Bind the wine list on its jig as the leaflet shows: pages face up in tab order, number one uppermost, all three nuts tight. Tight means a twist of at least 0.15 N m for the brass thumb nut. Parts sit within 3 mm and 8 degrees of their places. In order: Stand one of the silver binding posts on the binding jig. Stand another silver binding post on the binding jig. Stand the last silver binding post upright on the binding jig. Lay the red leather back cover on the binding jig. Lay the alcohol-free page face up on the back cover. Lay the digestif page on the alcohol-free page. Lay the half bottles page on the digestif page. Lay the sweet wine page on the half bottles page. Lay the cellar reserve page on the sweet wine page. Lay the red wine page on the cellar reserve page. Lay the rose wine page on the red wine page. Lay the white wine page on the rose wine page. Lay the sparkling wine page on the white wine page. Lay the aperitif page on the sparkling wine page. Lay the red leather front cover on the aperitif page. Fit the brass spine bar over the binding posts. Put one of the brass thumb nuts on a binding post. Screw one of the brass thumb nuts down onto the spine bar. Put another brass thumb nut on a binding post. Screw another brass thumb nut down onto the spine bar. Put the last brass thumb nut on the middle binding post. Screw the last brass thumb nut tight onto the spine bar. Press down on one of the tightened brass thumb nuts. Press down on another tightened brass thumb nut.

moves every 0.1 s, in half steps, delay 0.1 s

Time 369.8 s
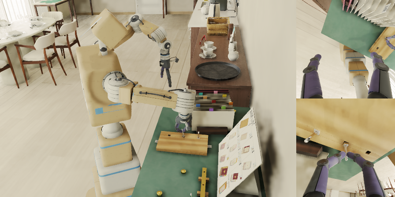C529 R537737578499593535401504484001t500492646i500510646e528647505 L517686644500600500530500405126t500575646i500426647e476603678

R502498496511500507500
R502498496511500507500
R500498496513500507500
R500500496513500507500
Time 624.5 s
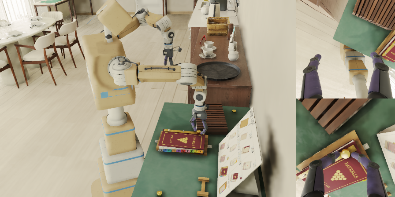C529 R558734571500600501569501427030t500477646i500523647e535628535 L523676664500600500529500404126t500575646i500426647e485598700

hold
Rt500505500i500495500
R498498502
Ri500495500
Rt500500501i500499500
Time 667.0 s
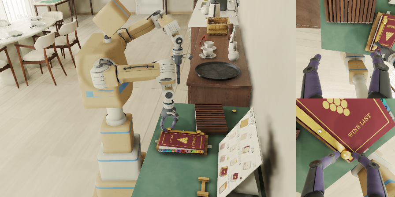C529 R517734581500600500417500444029t500477646i500522646e511626542 L535677634500600500496500400126t500575646i500426647e510598680

R498498498500386500500e502504498
R496496500500388500500
R496498500500388500500e500500500 Le502502494
R498498500500390500500
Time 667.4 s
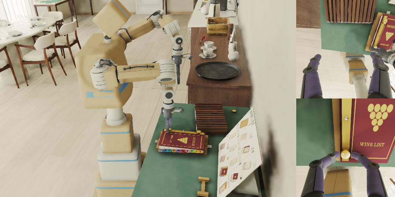C529 R517734580500600499485499401029t500477646i500522646e511626542 L535677634500600500496500400126t500575646i500426647e510598680

R500498500502386500500e500502498
R498496500502386500500e500504496
R498496498500386500500e502504496
R498496500500394500500
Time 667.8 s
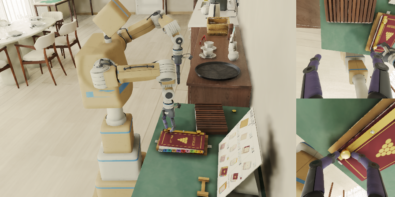C529 R517734580500600500563500422029t500477646i500522646e511626542 L535676634500600500496500400126t500575646i500426647e510598680

R496498500500432500500
hold
R498498498500496500500
hold
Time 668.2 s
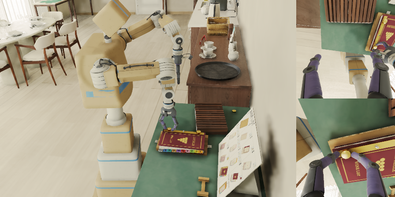C529 R517734581500600500588500453029t500477646i500522646e511624543 L535677634500600500496500400126t500575646i500426647e510598680

hold
R498498502t500504500i500496500
hold
Rt500504500i500496500
R500498500t500504500i500495500
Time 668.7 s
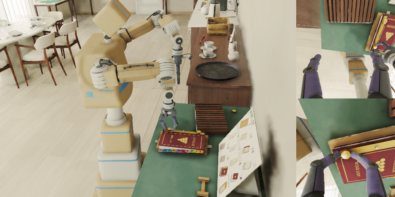C529 R517734581500600500589500453024t500479646i500520646e511625543 L535677634500600500496500400126t500575646i500426647e510598680

Rt500504500i500501500
Rt500504499i500493498
Rt500513494i500479491
R498498500500508500500t500522489i500467483
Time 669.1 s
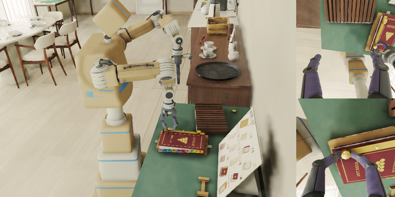C529 R517734581500600500589500453021t500482646i500519647e511625543 L535676634500600500496500400126t500575646i500426647e510598680

R498498500500546500500t500524488i500465481
R498496500500588500500t500524488i500465481
R498496500500606498500
R496496500500610498500
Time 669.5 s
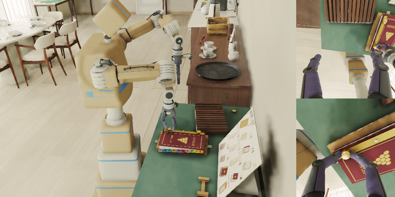C529 R517734581499600500568500427017t500483645i500517646e511627541 L535677634500600500496500400126t500575646i500426647e510598680

R496496500500614500500
R498496500500612500500
R498496500500614500500
R496496500500614500500e500518494
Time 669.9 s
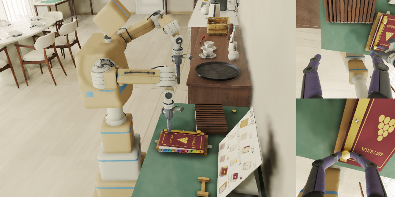C529 R517734581500600500493500400017t500483645i500517646e511632538 L535677634500600500496500400126t500575646i500426647e510598680

R496496500500614500500
R498496502500614500500
R498496500500614500500
R498496500498614500500
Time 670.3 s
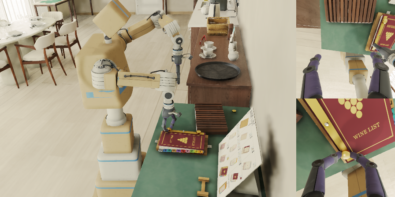C529 R517734581500600500422500438017t500483645i500517646e511637535 L535677634500600500496500400126t500575646i500426647e510598680

R496496502498612500500e496518496
R498496502500614500500e498506500
R498496502500612500500e500498500
R498496500500612500500e502494506
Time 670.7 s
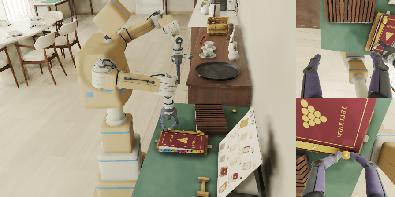C529 R517734581500600500401500517017t500483645i500517646e510641534 L535676634500600500496500400126t500575646i500426647e510598680

R496496500500614500500
R498496502500610500500e500500502
R498496502500612500500
R498496502500614500500e500498504
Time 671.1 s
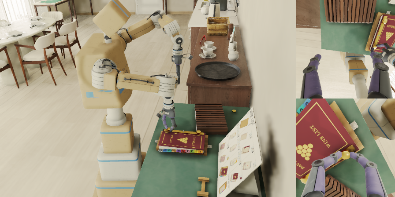C529 R517734581500600500445500584017t500483645i500517646e510641534 L535677634500600500496500400126t500575646i500426647e510598680

R498496500500614500500
R498494500500614500500e502492504
R498496500500612500500
R498496500500612500500e500498502
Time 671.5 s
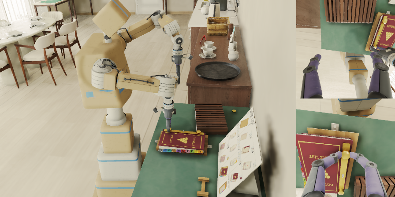C529 R517734581500600500526500597017t500483645i500517646e510641534 L535677634500600500496500400126t500575646i500426647e510598680

R498494500500616500500
R498494500500606500500e498510498
R498496500500568500500
R498496500500526500500
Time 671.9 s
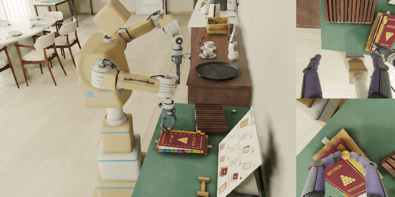C529 R517734581500600500588500548017t500483645i500517646e510642534 L535677634500600500496500400126t500575646i500426647e510598680

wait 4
R498494500
hold
hold
hold
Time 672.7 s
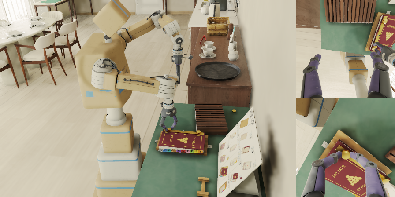C529 R517734581500600500592500538017t500483645i500517646e510643533 L535677634500600500496500400126t500575646i500426647e510598680

Rt500513495i500481492
R498492502t500499500i500499500
Rt500498500i500502500
R498494500t500497500i500504500
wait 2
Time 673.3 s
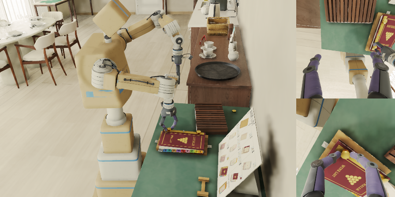C529 R517734581500600500592500538023t500480646i500519646e510642534 L535676634500600500496500400126t500575646i500426647e510598680

hold
Rt500499500i500501500
R496498500500476500500t500498500i500501500
R496498500500432500500i500501500
R498496500500400500500i500501500e505478510
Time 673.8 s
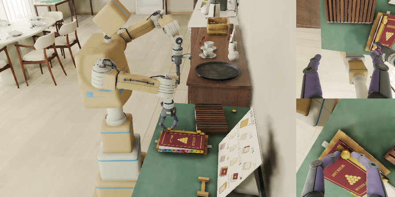C529 R517734581499600500590500544027t500478646i500522646e510642534 L535677634500600500496500400126t500575646i500426647e510598680

R498498500500388500500
R498498500500386500500
R498496498500388500500e505474514
R498496498500388500500
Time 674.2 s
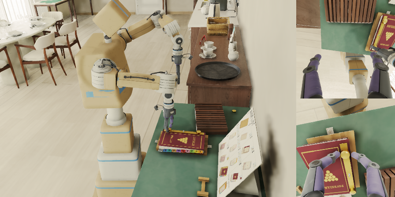C529 R517734581499600500532500595029t500477646i500523646e511638535 L535677634500600500496500400126t500575646i500426647e510598680

R498496500500386500500
R498496500502388500500e503474516
R498498500502388500500
R498498500500386500500
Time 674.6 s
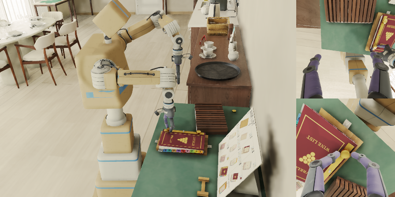C529 R517734581500600500453500588029t500477646i500523646e511632538 L535676634500600500496500400126t500575646i500426647e510598680

R496498500500386500500
R498496498500388500500
R498496498500386500500
R498496500500386500500e501488510
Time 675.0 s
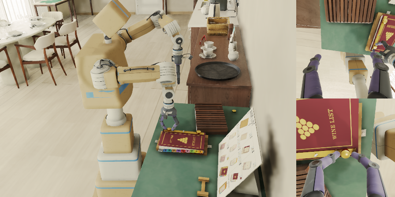C529 R517734581500600500403500525029t500477646i500523646e511627541 L535677634500600500496500400126t500575646i500426647e510598680

R498498500502386500500e500500500
R498498500502386500500
R498498500500388500500e500504502
R496498500500386498500e502506498
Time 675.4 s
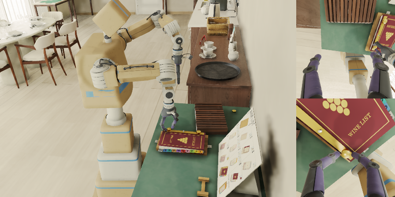C529 R517734581499600500417500445029t500477646i500523646e511625542 L535676634500600500496500400126t500575646i500426647e510598680

R498498500500388500500e502502500
R498498498500386500500e502504498
R498498500500388500500
R498496500502386500500e502498498
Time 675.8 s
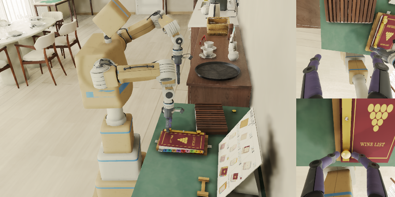C529 R517734581500600500485500401029t500477646i500523646e511626542 L535677634500600500496500400126t500575646i500426647e510598680

R498496500502388500500e500504496 Le500500496
R498498498500388500500e502506496
R496498500500386500500
R498496500500414500500
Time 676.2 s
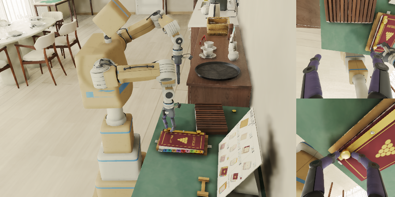C529 R517734581500600500564500423029t500477646i500523646e511626542 L535677634500600500496500400126t500575646i500426647e510598680

R498496500500456500500
hold
hold
hold
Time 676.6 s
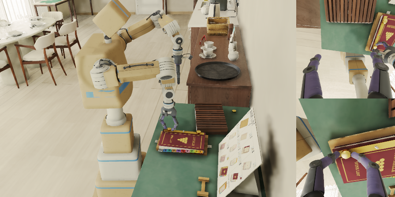C529 R517734581500600500589500454029t500477646i500523646e511624544 L535677634500600500496500400126t500575646i500426647e510598680

hold
R498498500
R498500500
hold
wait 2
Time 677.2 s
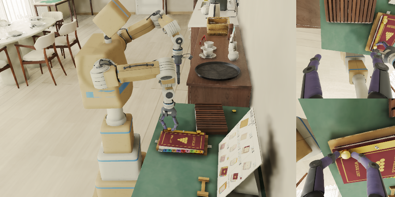C529 R517734581500600500589500453029t500477646i500523646e511624544 L535677634500600500496500400126t500575646i500426647e510598680

Rt500504500i500496500
hold
Rt500504500i500496500
Rt500504500i500495500
Rt500504499i500494498
Rt500513495i500480492
Rt500522490i500468483
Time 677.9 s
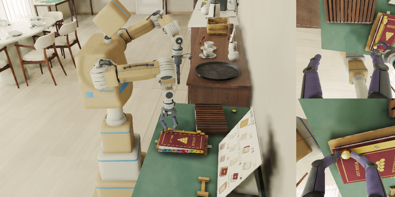C529 R517734581500600500589500453021t500481646i500519647e511624544 L535677634500600500496500400126t500575646i500426647e510598680

Rt500524488i500465481
Rt500524488i500465481
Rt500522490i500468484
Rt500522489i500467482
Rt500523488i500465481
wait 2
R498496498500526500500
R498496498500570500500
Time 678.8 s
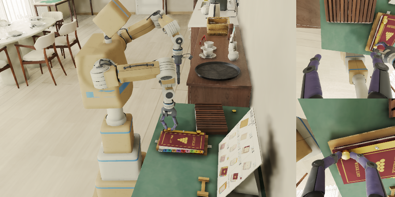C529 R517734581500600500589500453018t500483645i500517646e511624544 L535677634500600500496500400126t500575646i500426647e510598680

R496496498500600500500
R496496498500610500500
R496496498500614500500
R496496498500614500500
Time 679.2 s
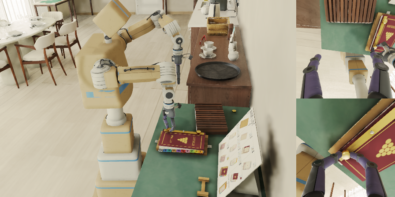C529 R517734581499600500543500410018t500483645i500517646e511628540 L535677634500600500496500400126t500575646i500426647e510598680

R494496500500612500500
R494496500498614500500
R494496500498614500500
R494496502500612500500e498520494
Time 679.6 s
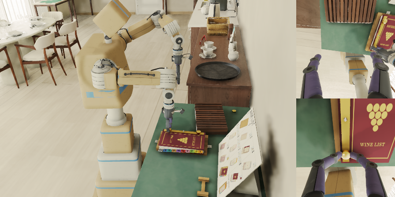C529 R518734580500600500462500407018t500483645i500517646e511634537 L535677634500600500496500400126t500575646i500426647e510598680

R494496502500614500500
R494496502500616500500
R496496504500614500500
R496496504500614500500e498514498
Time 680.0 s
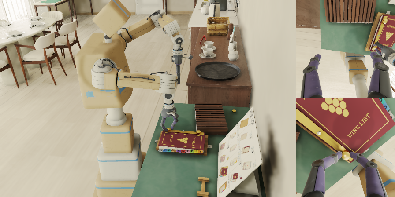C529 R517734580500600500406500465017t500483645i500517646e510639535 L535677634500600500496500400126t500575646i500426647e510598680

R496496504500614500500e500502502
R496496504500614500500e500500502
R498496506500616500500e500500504
R498496504500612498500e500500502
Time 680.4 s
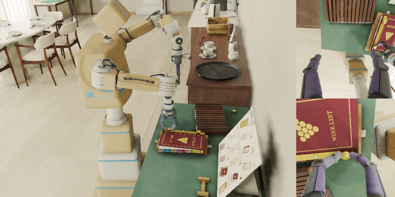C529 R517734580499600500411500546017t500483645i500517646e510641534 L535676634500600500496500400126t500575646i500426647e510598680

R498496504500614498500e500500502
R500496504500616500500e500500502
R500496504500614500500e500498502
R500496504500616498500e500498500
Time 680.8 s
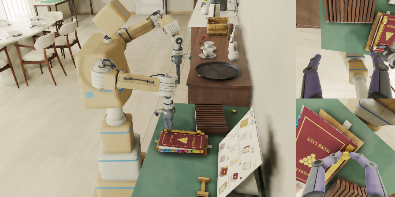C529 R517734580499600500473500596017t500483645i500517646e510641534 L535676634500600500496500400126t500575646i500426647e510598680

R502496502500614498500e500498500
R502496502500614500500e500498500
R502496500500612500500e500498500
R502496500500614498500
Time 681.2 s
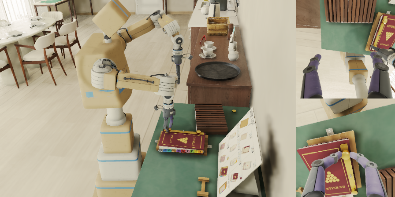C529 R517734581499600500554500584017t500483645i500517646e510641534 L535676634500600500496500400126t500575646i500426647e510598680

R500496498500590498500
R500496498500544500500
R500496498500514500500
hold
